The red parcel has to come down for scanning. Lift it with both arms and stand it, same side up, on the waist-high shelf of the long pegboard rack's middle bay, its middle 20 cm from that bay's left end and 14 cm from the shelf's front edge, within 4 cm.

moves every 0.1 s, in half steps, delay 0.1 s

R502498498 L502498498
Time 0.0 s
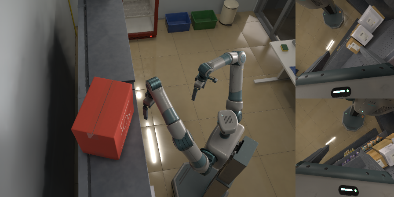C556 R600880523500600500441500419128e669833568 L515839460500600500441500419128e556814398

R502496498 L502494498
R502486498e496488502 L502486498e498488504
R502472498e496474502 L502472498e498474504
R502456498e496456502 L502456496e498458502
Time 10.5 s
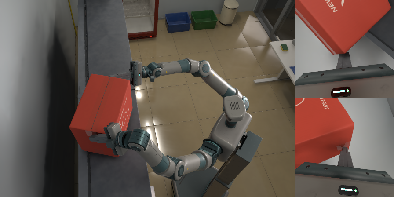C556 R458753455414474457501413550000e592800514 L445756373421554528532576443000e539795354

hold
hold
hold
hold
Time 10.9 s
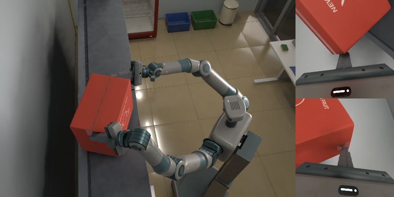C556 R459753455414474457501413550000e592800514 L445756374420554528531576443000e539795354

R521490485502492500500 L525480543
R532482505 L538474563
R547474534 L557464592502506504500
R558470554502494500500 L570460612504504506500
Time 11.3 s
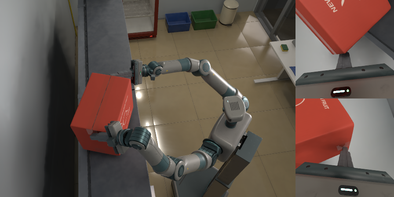C556 R460752459414474456500413550000e594800519 L447755377421554528532576443000e539794355

R568468572 L584456631
R573468582502492498500 L591458643504504508500
R575472585502492498500 L597462647
R575474587502492498500 L599466649506506508500e509482522
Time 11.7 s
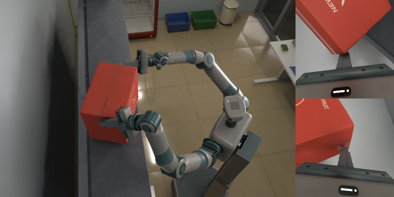C556 R469747476414475456500413549000e602798533 L458751394419553526532576444000e540792356

R575478587502492498500e537514581 L599472649e511478526
R577482585502492498500 L603474649508506506500e513474530
R581484585502492498500 L605478650506506506500e513472538
R583486587502492498500 L607482652506506506500e513472544
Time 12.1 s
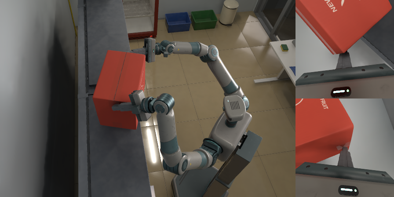C556 R479746495414477455498413549000e612799548 L471748413418551525532578446000e543788360

R585490587504490498500 L609486652506506508500e514472549
R585492587502490496500 L609490652e516470553
R583496585 L609494652508506508500
R583498583502490496500 L607496648
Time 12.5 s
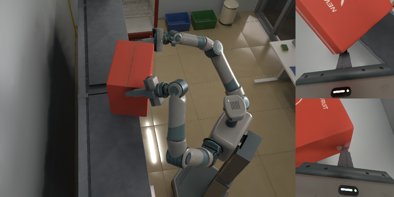C556 R491745514414479454496412548000e621803562 L485748432416549524531579447000e547783367

R583500581 L609500646508508506500
R585502579504490498500 L609504646506508506500
R585508579 L609508646506508508500
R587510579504490498500 L609512646506506508500
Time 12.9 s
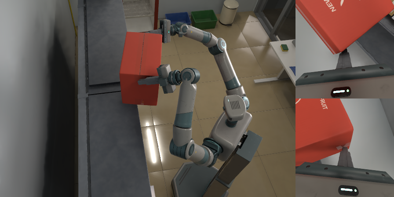C556 R502747533413481454494412547000e630809573 L499749450415547524531580449000e551778376

R586512577 L609516644508508508500e531470577
R584514573502492496500 L607518640508508508500e533472577
R578514563 L600520629e532476571
R572516548502492496500 L590522615508508508500e528482569
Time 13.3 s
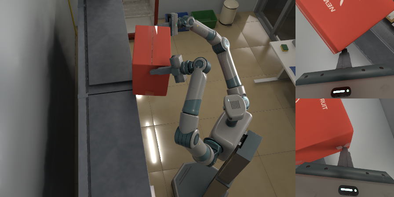C556 R514751551413483454493412546000e640815581 L514752469414545523529582451000e557773387

R561514530 L577520599e520486559
R548510514 L561518580e514492549
R530504491 L540512559506510504500
R517498473502490500500
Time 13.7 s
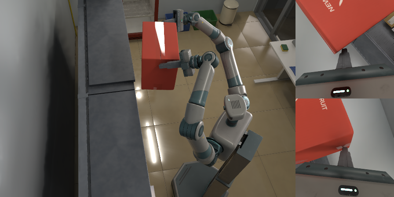C556 R522754562413484454492412546000e646819586 L524756480413543523528583452000e561771394

hold
L505498518
hold
hold
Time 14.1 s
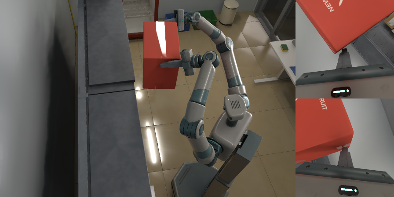C556 R522755563412485454491411545000e647820586 L524756480413543524528583452000e562771394

hold
hold
hold
hold
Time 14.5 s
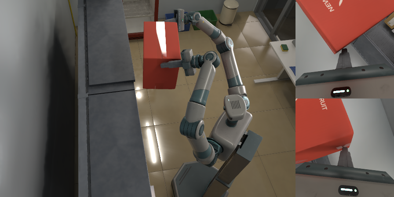C556 R523755563412485454491411545000e647820586 L525756481413543524528583452000e562771394

hold
hold
R504490450 L505498518
R504494452e480504491 L505504518e490514508
R504504452e480512491 L507512520e490522508
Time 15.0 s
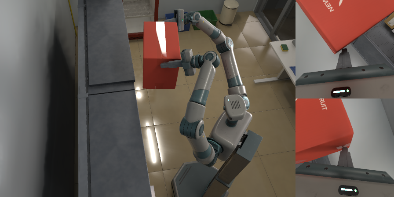C556 R522756563412485454491411545000e647820586 L525756480413542524528583452000e562771394

R504512452e480522491 L505522520e490532508
R504522452e478534491 L505530520e490542508
R504532452e478544493 L505540520e490550508
R504540452e478552493 L505550520e490558508
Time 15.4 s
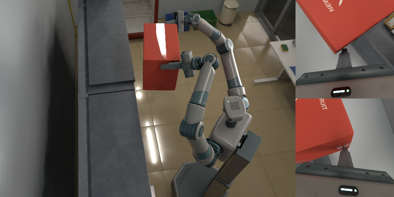C556 R522760563412485454491411545000e647824586 L525761480413542524528583452000e562776394

R504548452e478558495 L505558520e488562506
R504554452e480564497 L505564520e484564503
R504554452e480564497 L505564520e484564503
R504552452e480562497 L505562520e486564506
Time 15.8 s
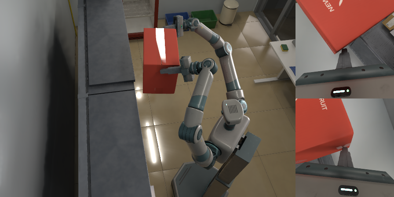C556 R522770563412485454491411545000e648834587 L525771480413542524527583452000e561785394

R504548452e478560495 L505556520e488564506
R504546452e476558493 L505554518e490562508
R504544452e476558493 L505552518e490562508
R504546452e476558493 L505554518e488562508
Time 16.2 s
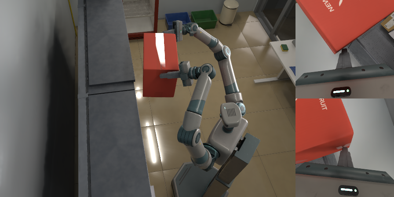C556 R522780563412485454491411545000e648843587 L525781480413542524527583452000e561794394

R504546452e478558495 L505556518e488562506
R504546452e478558495 L505554520e488562508
R504542452e478556493 L505552520e490562508
R504544452e478558493 L505552520e490562508
